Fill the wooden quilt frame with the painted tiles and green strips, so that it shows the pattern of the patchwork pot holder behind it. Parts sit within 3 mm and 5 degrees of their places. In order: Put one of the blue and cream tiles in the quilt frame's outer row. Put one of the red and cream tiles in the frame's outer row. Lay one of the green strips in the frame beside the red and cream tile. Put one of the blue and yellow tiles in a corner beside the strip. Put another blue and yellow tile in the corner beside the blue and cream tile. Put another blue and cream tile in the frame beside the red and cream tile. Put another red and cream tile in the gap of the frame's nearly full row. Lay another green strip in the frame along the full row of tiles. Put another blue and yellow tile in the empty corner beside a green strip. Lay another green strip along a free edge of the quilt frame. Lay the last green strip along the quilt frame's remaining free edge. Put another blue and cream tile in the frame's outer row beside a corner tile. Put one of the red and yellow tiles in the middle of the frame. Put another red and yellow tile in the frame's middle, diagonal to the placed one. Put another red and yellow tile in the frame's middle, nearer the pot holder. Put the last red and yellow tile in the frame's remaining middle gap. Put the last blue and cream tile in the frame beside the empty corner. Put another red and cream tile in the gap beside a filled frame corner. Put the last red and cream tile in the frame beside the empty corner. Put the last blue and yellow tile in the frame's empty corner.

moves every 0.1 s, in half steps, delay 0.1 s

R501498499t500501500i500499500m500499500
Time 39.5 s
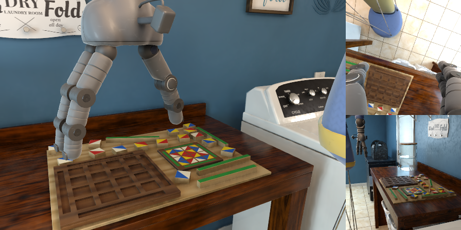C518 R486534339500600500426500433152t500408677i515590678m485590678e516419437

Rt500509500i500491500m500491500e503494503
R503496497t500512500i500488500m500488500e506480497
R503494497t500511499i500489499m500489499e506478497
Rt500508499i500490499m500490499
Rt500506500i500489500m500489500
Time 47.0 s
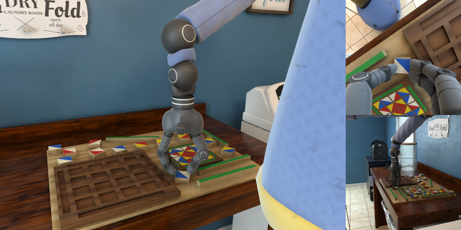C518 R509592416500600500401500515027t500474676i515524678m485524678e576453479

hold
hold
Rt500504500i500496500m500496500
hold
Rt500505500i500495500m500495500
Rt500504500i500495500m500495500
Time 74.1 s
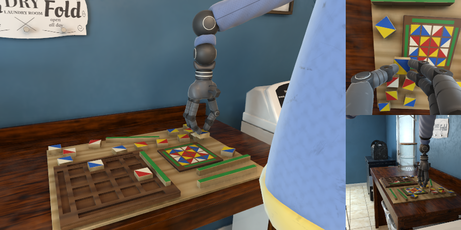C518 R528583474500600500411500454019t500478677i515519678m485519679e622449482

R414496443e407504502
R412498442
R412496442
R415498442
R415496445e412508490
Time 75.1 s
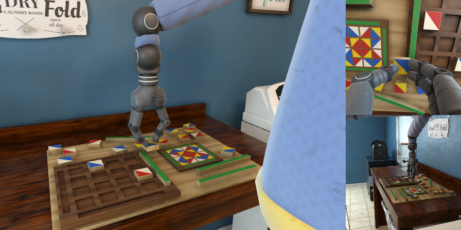C518 R480583445500600500411500454019t500478677i515519678m485519679e572451478

R444510463
R465522471
R482514487
R495512493
R500506497
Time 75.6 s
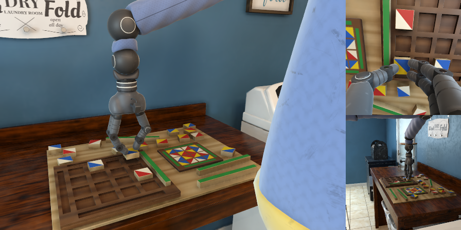C518 R467586437500600500411500454019t500478677i515519678m485519679e558454474

hold
hold
hold
R501502499
R501508499
R500510500
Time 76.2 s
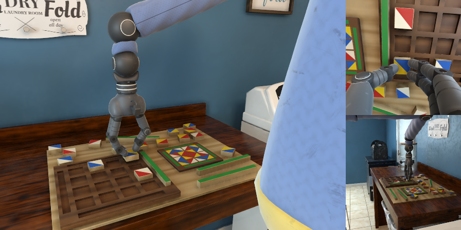C518 R467587437500600500411500454019t500478677i515519678m485519679e558455474

R499508499
R500508497
R500508497
hold
hold
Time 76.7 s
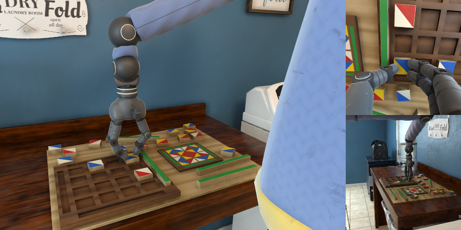C518 R467591438500600500411500454019t500478677i515519678m485519679e557458474

R500498497
R500496497t500506498i500497498m500496498
Rt500500499i500502499m500502499
R500494497t500496500i500505500m500505499
R500490497t500495500i500505500m500506500
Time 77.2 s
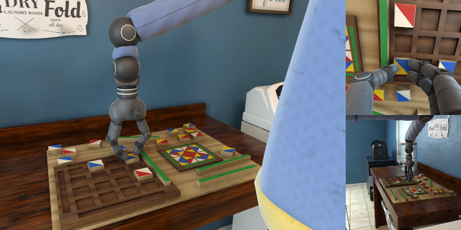C518 R467591438500600500411500454020t500478676i515520678m485520678e558458474

R501484499m500504500
R506480508
R515478522t500501500
R529484543t500501500m500499500e539488514
R540492560500498500500i500499500e552490517
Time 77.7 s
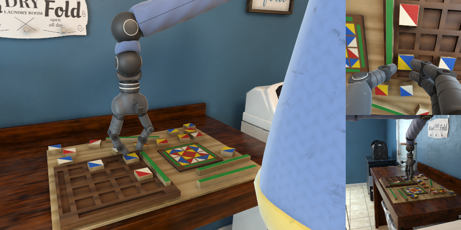C518 R469587440500600500411500454029t500473677i515525678m485525678e560455475

R546498577500496500500e559490518
R549498585
R552496588500498500500
R555498588500496500500
R555498588e560496511
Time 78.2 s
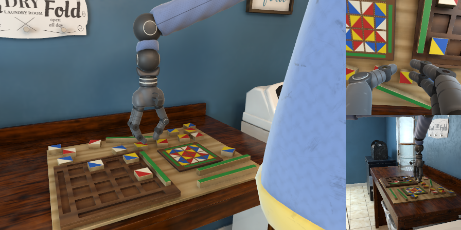C518 R482587463499600500412499452027t500474676i515524678m485524678e576453479

R552496588501498499500e551492509
R552496588501496499500e550494508
R552494588e550494508
R554498587500498500500e548500506
R552496588501498501500e543502504
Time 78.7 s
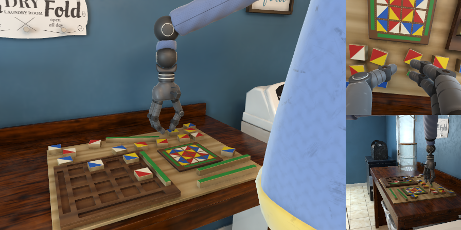C518 R495587484500600499414500449027t500474676i515524678m485524678e592451482

R555500588501496499500e540502504
R554496589e533500503
R552496588503496500500e528498501
R554502587
R548502578501498501500
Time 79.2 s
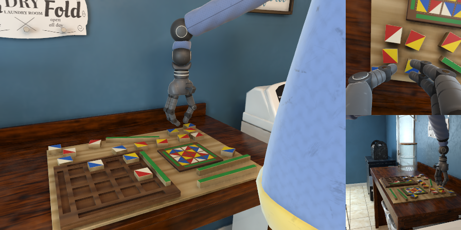C518 R511587510500600500415500447027t500474676i515524678m485524678e602449483

R540504566500498500500
R529504548
R517502529
R508498510
hold
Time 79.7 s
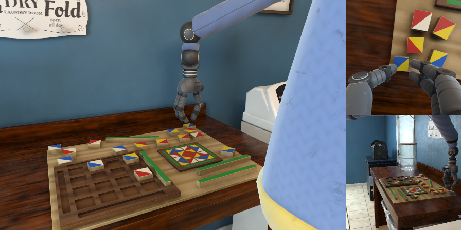C518 R519589524500600499416499446027t500474676i515524678m485524678e606451483

hold
hold
R500512497501498499500
R499524499e482514502
R500526497501498501500
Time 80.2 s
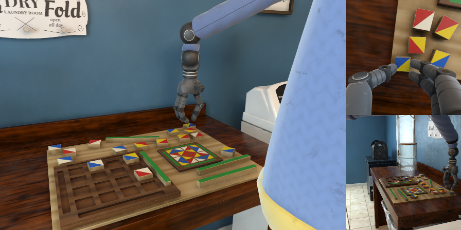C518 R519591524500600500416500445027t500474676i515524678m485524678e606452483

R500518497
R501510496
hold
hold
Rt500504500i500497500m500496500
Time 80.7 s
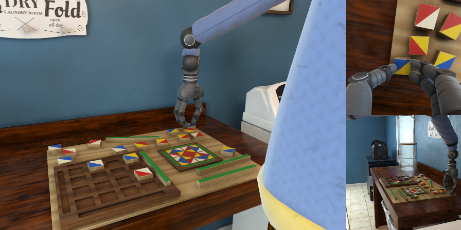C518 R519594524500600501417500445027t500474676i515524678m485524678e605453483

Ri500496500
Rt500505500i500496500m500495500
Rt500505500i500496500m500495500
Rt500504500i500496500m500495500
Rt500501500i500501500m500499500
Rt500504499i500498499m500497499
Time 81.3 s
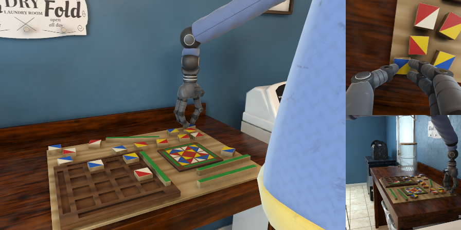C518 R519594524500600501417500445019t500478677i515520678m485519678e605453483

Rt500507497i500496498m500495498
Rt500508497i500494498m500494498
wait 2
R501490496
R501480496
R500462497
R495450493
R488450481
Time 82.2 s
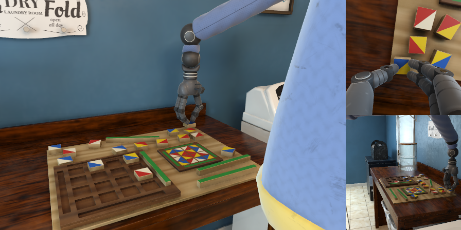C518 R519589524499600501417500445019t500478677i515520678m485520678e607452483

R476460464e477482498
R455474445
R439488428499502499500
R432498417499504499500
R429498411e443510497
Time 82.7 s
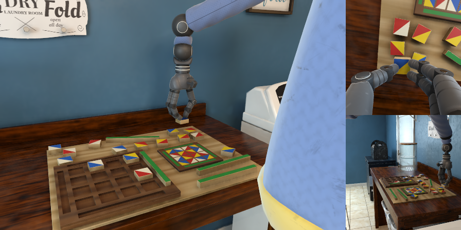C518 R508583512500600500416500445019t500478677i515520678m485520678e603447483

R429498408500502500500e442504496
R426494406500502500500e440506494
R428496407500502500500e434510492
R426496409500502500500e433510490
R426496409500502500500e432512489
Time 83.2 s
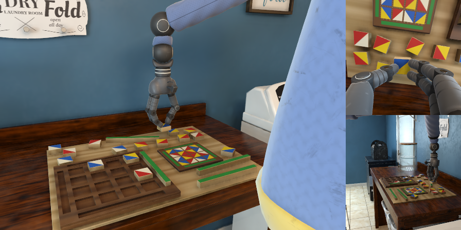C518 R490583489500600501415501447019t500478677i515520678m485520678e588448481

R428498410500502500500e429514486
R428498410499504501500e424510482
R428498407e425512481
R428496407500502500500
R428496407500502500500
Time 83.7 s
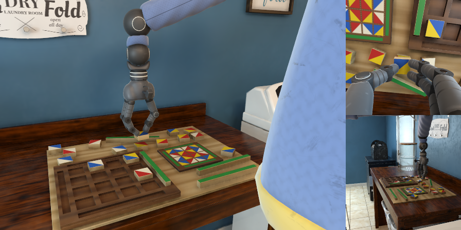C518 R470583466500600501414500449019t500478677i515520678m485520678e569449478

R426496409
R428498410500502500500e421512468
R428498407500502500500e415510463
R426496409500502500500e418512463
R426494409e419512459
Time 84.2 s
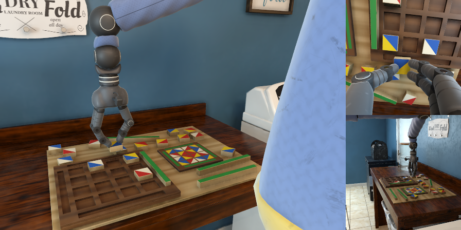C518 R451583443500600501413501451019t500478677i515520678m485520678e548453470

R429502408500502500500e420520457
R432500414501504501500e424516455
R438500425
R455512440
R470518459
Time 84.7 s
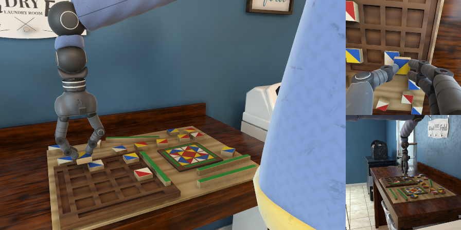C518 R433584422500600501412501453019t500478677i515520678m485520678e528455458

R486518479499502501500
R494512492
R500506497
hold
hold
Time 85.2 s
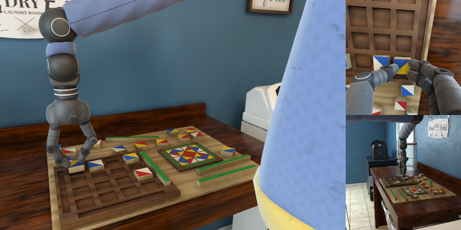C518 R430587419500600501411500454019t500478677i515520678m485520678e523459455

hold
R500502500
R499508501
R499510501
R500510497
R500508497
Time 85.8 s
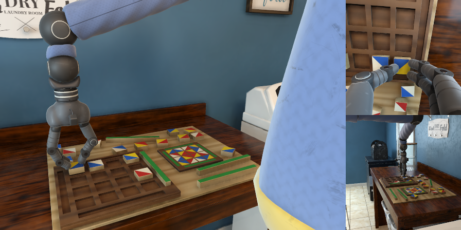C518 R430589419500600501411500454019t500478677i515520678m485520678e523461455

R500506497
R500502497
hold
hold
R500498497i500495498
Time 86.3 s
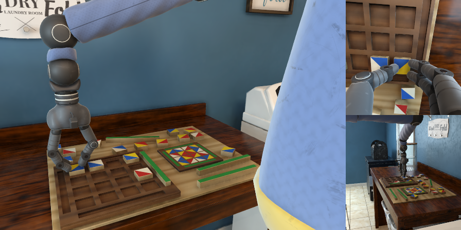C518 R430591419500600501411500454019t500478677i515520678m485520678e523462454

R500496497t500505498i500497499m500497498
Rt500500499i500502500m500502499
R500494497t500496500i500505500m500505500
R500490497t500495500i500505500m500505500
R499484499
R492478506
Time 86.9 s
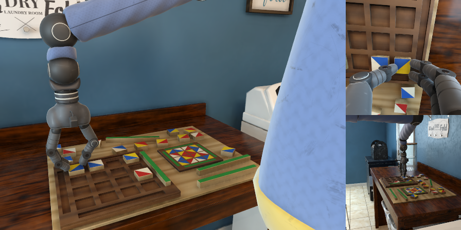C518 R430590419500600501411500454027t500475676i515524678m485524678e523461455

R484478518t500501500i500499500m500499500e487484494
R468486536t500501500i500499500m500499500
R453494552
R444498565
R438498571
